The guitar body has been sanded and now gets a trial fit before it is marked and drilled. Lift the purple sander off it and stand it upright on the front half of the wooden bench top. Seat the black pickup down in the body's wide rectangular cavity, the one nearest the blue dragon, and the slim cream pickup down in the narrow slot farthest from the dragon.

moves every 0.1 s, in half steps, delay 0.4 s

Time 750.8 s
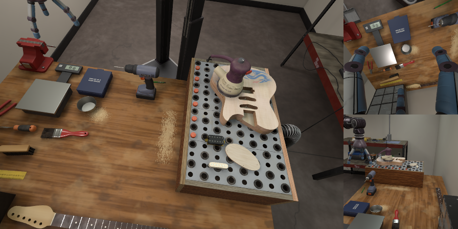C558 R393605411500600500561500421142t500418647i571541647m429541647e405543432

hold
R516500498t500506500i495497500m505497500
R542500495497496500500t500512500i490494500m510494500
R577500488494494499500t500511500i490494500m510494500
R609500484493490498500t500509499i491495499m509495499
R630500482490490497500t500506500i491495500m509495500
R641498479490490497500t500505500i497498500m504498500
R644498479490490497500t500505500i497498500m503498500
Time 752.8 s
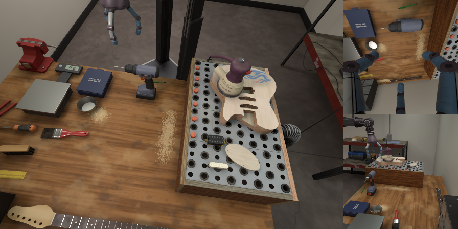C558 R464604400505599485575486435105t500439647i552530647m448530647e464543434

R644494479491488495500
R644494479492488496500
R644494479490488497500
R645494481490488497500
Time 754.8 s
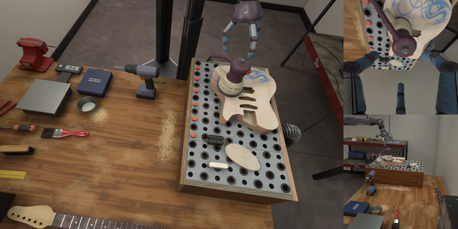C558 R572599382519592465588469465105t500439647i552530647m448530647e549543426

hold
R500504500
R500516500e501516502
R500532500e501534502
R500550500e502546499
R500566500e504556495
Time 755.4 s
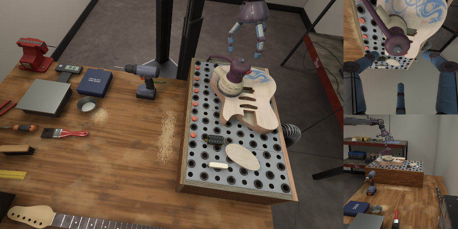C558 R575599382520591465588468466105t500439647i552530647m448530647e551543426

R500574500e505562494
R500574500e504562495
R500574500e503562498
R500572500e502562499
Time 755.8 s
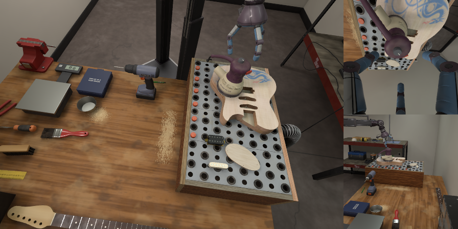C558 R575603382520591465588468466105t500439647i552530647m448530647e551547426

R500572500e500562500
R500570500e500562500
R500568500e500562503
R498558501e498562507
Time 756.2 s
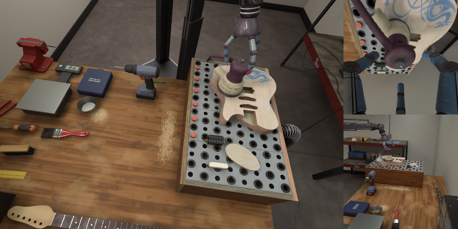C558 R575614382519592466589469465105t500439647i552530647m448530647e551559425

R498544501e498546507
hold
hold
hold
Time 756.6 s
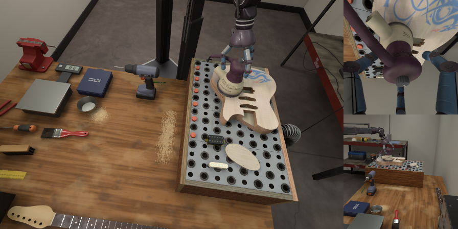C558 R575624382519592466589469466105t500439647i552530647m448530647e551569425

hold
Rt500505500i496498500m504498500
Rt500510500i491495500m509495500
Rt500511500i490494500m510494500
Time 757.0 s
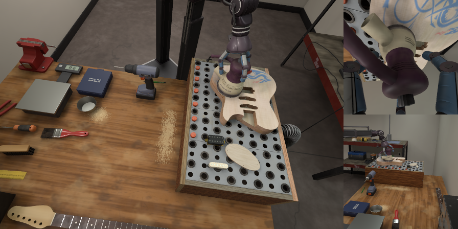C558 R575629382520591464588468466105t500439647i552530647m448530647e551572426

Rt500508500i490494500m510494500
Rt500505500i490494500m510494500
Rt500504500i490494500m510494500
Rt500507500i489494500m511494500
Rt500511500i500500499m507496500
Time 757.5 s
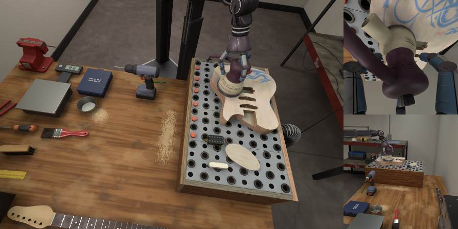C558 R575629382520591465588468466085t500450647i544525647m456525647e551572426

Rt500512499i501501499m499501499
Rt500509499m499501499
Rt500508498i485491497m514492496
Rt500516494i472483490m528483490
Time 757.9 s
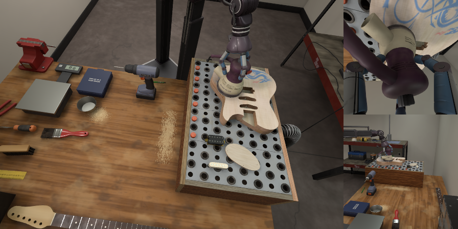C558 R575629382520591465588468466067t500457647i536520647m465520647e551572426

Rt500525490i463478483m536479483
Rt500526490i464480483m534482484
Ri464481484m532483486
R500498500i464480484
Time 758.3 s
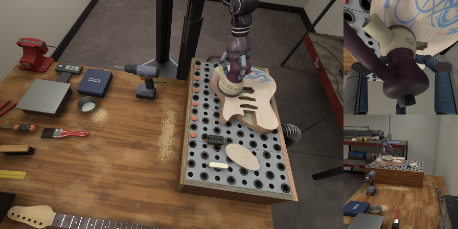C558 R574629382520591465588468466063t500462647i536521646m466519646e551572426

Rt500525491
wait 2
R500494500
R500482500m532484486e501484504
R500464500e501466504
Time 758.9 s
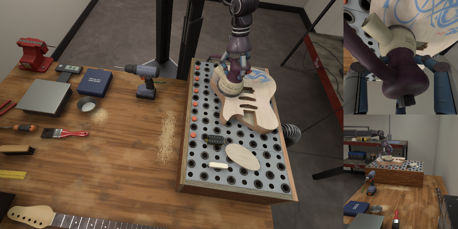C558 R575629382520592465588468466060t500463646i535520646m468518645e551572425

R500448500e499452506
R498444504e499448506
R496456505i462482482m529487487e498460504
R496468505
Re500492500
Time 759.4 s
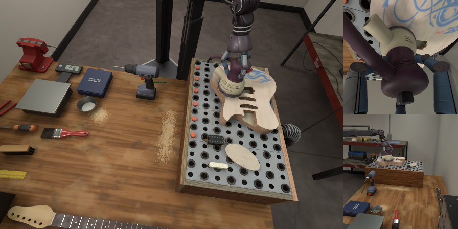C558 R575625382520592465588468466059t500462646i537519647m471516645e551569425

Re500498500
Re502504499
Rm530489487e502506499
R498498501e502506499
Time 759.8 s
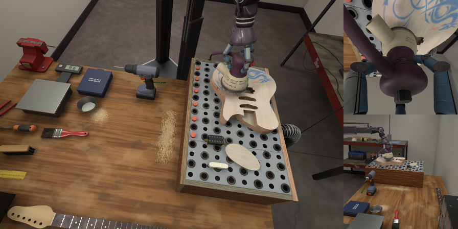C558 R575620382520591464588468466059t500462646i537519647m471516645e551563426

Re502506499
Re502506499
Re502506499
Re502506499
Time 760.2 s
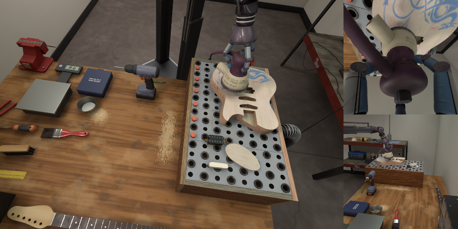C558 R575619382520591464588468466059t500462646i537519647m471516645e551563426

R483498501501504502500e492506496
R458500495503512500500e475506494
R423500486504522502500e451506490
R390502479506532501500e431508483
R366502475507540502500e417506478
R355504474507544502500e409508475
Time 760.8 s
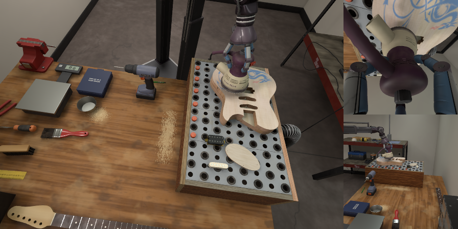C558 R573619382519591464588468464059t500463646i537519647m471516645e550563426

R351504472508546504500m529490488e407508471
R351504472508546504500e407508469
R351502472508548504500e407506466
R351502472507548502500e406506464
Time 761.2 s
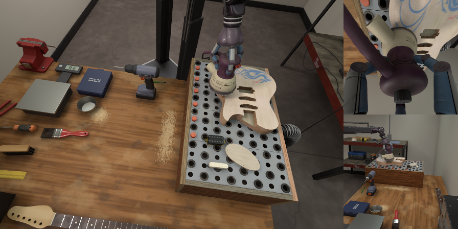C558 R558620378513592464581469449059t500463646i537519647m471516645e541563424

R351502472507546502500e405508460
R353502470507546502500e404508458
R351502469507546502500e403508454
R351502469507546502500e403508451
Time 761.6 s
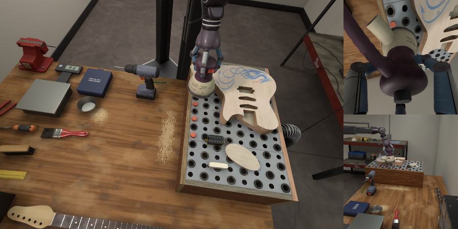C558 R534621374502594466565473429059t500463646i537519647m471516645e527563419

R364502472507544502500t501524491e410508453
R384500479505536504500e422508459
R418500486504526502500e447506471
R454498493e468506482
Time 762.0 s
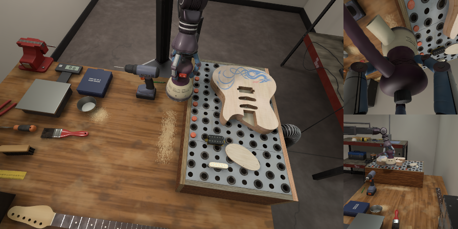C558 R511621369494595469546476414059t500463646i537519647m471516645e512563413

Rt501523492i462482483m528490489e485506491
Re495506496
Re499506498
Re499508498
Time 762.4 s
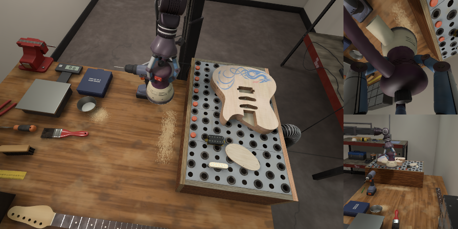C558 R493622365487596474528479406058t500463646i537519647m471517645e498563406

Re499508498
Re499508498
Re499508498
Re499508498
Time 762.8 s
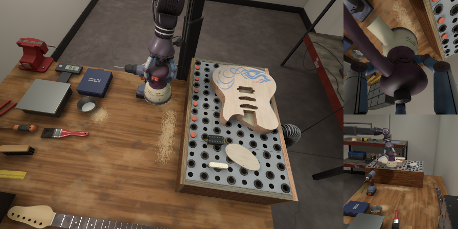C558 R492622365486596474527479406058t500463646i537519647m471517646e497563406

R500498503502502499500e499508498
Rt501523492i461483482m527491490e499508498
Re499508498
R500498503502500499500e497508500
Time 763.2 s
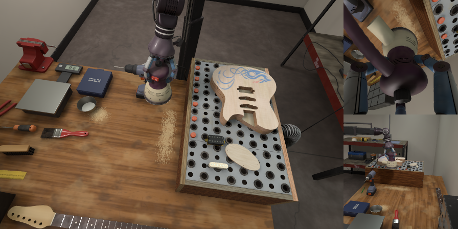C558 R492622365486596474527479406058t500463646i537519647m471517646e497563406

Re497508500
Rt501522492e498508501
Re498508501
Re498508501
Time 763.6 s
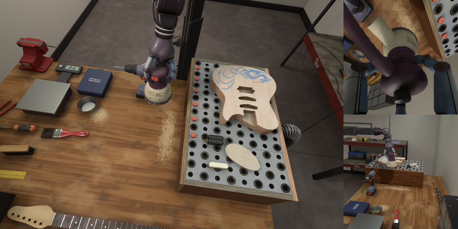C558 R492622365486596475527479406058t500464646i536520647m471517646e497563406

Re498508501
Rt501522493e498508501
Rt501521493m528491490e498508501
Rt501521493m528492490e498508501
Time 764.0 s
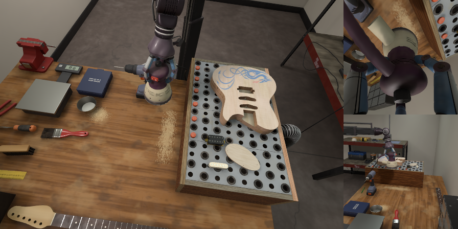C558 R492622365486596475527479406058t500464646i536520647m471517646e497563405

Rt501521492e498508501
R500500503e502510506
R500504503e502514506
R500514503e502524506
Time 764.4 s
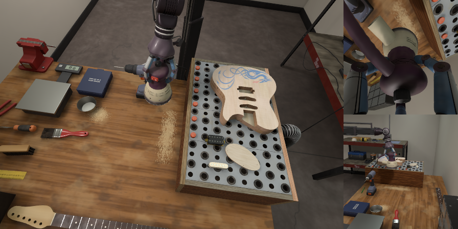C558 R492622365486596475527479406058t500464646i536520647m471517646e497563405

R500524503e502534506
R500538503e500540503
R500548503e498548501
R500558503t501521492i462482482m528492489e497556500
R500562503t501521493e498560501
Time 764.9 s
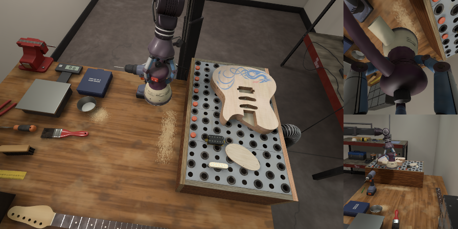C558 R492624365486596475527479406058t500464646i536520647m471517646e497564405

R501566504t501520493e497562500
R501568504e498562501
R501566504e498562501
R500566503e498562501
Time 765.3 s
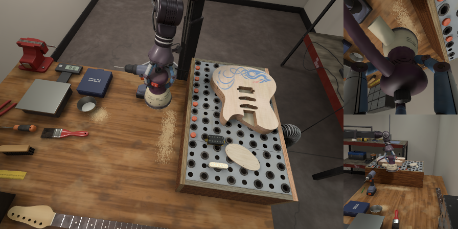C558 R492632365487596475527479406058t500464646i536520647m471518646e497573405

R500566503e498562501
R500566503e498562501
R500566503e498562501
R500566503e498562501
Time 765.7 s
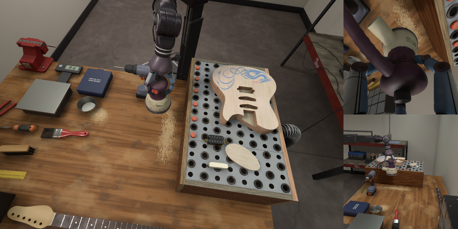C558 R492642365487596475527480406058t500464646i536520647m471518646e497583405

R500566503e498562501
R500566503e500562503
R500564503e500562503
R500564503e500562503
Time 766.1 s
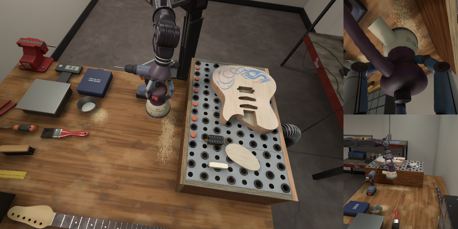C558 R492652365487596475527480406058t500464646i536520647m471518646e497593405

R500566503e500562503
R501564502e501562502
R501564502e501562502
R501566502t501520493m529493489e500562500
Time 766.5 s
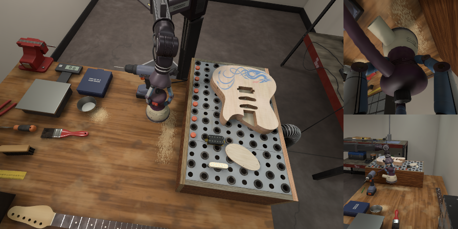C558 R492662365487596475527480406058t500464646i536520647m471518646e497603405

R500564503t501520493e500562503
R500566503t501519493i462483482e500562503
R500566503497500500500t501519493e500562503
R500564503t501519493e500562503
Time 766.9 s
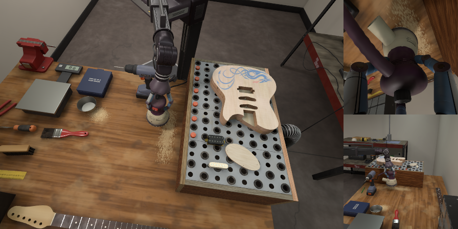C558 R492672365487596475527480406058t500464646i536520647m471518646e497613405

R500556503t501519494e502562506
R500546503e503556508
R500532503e505542506
R501518502e504528505
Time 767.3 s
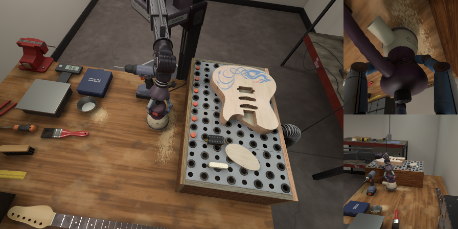C558 R492682365487596475527479406059t500464646i537520647m471518646e497623405

Re502516499
hold
hold
hold
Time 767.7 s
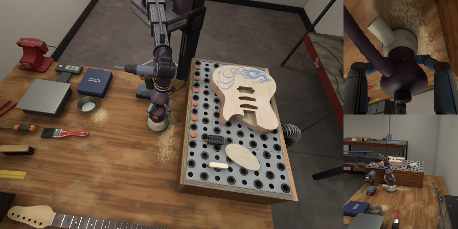C558 R492688365487596474527478406059t500465646i537521647m472520646e497629406

hold
Rt501517494i461482482m528489489
R500492500500500500500t501517494
Rt501517494e500500500
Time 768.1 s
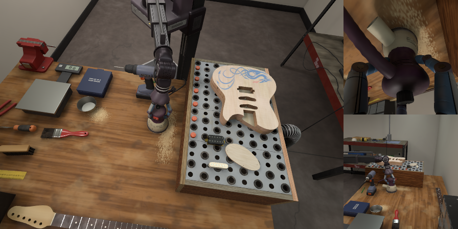C558 R492688365486596474527479406059t500466645i537522647m472521646e497630406

Rt501517495i460483482e500500500
Rt501517495e498502501
Rt501517494i460483481e498506501
R500498503t501518494i459482481e498508501
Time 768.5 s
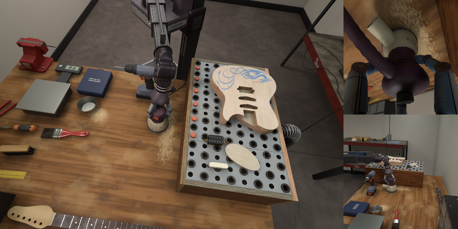C558 R492688365486596475527479406059t500465645i537521647m472520646e498629405

Rt501518494e498508501
R500504503t501511497i474488491m518493495
Rt500502499i495498499m503499499
Rt500499500i501500500m499500500
R500502503t500498500i501500500m499500500
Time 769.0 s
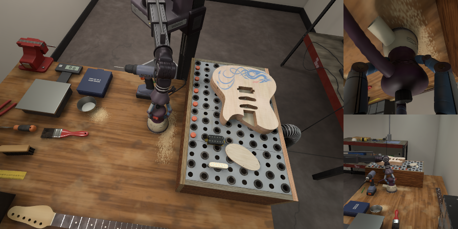C558 R492688365486596474527479406059t500465646i537521647m471519646e497629406

Rt500497500i501500500m499500500
Rt500497500i501500500m499500500
Rt500492501i505503500m491503500
Rt500487501i511506500m484506500
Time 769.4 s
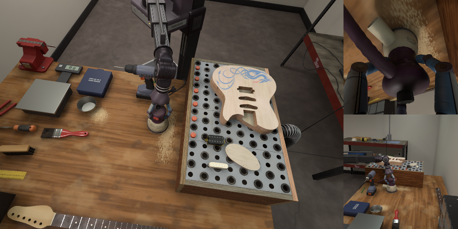C558 R492688365486596474527479406063t500464646i540523647m469521647e498629405

Rt500483500i514508499m481508499
Rt500486500i510506500m487506500
Ri504502500
Ri499499500m498501500
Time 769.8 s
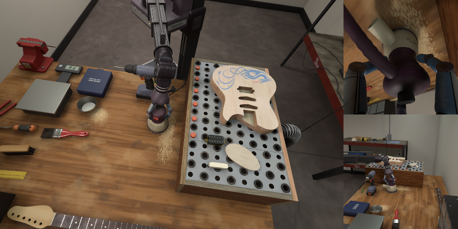C558 R492688365486596474527479406073t500458646i543525647m465523647e498629406

Ri497498500
hold
hold
hold
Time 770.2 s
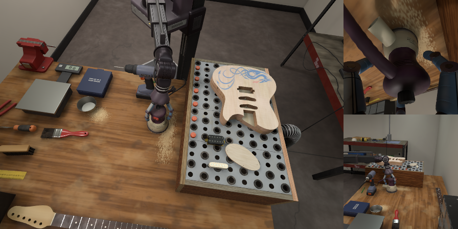C558 R492688365486596474527479406103t500441647i553530647m449530647e497629406

R500496500
R500484500e500486500
R500470500e500470500
R500452500e501456502
R500436500e501446504
R500426500e502440506
R500424500e502438506
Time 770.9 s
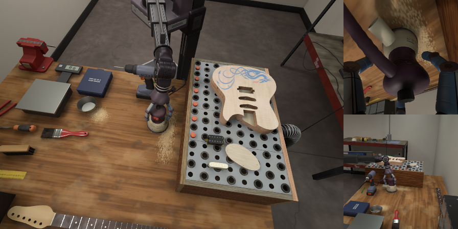C558 R492687365486596474527479406102t500441647i551529647m449530647e498628406

R500426500e501438504
R500426500e501438502
R500428500e500438500
R500426500e500438500
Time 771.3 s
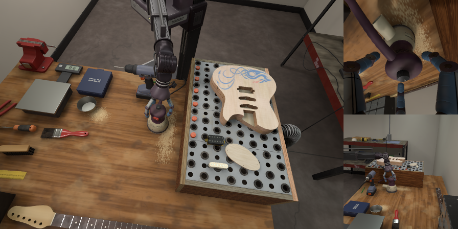C558 R492677365486595473527478406102t500441647i551529647m449530647e498619406

R500426500e500438500
R498426501e500438503
R498426501e498438501
R498426501e500438500
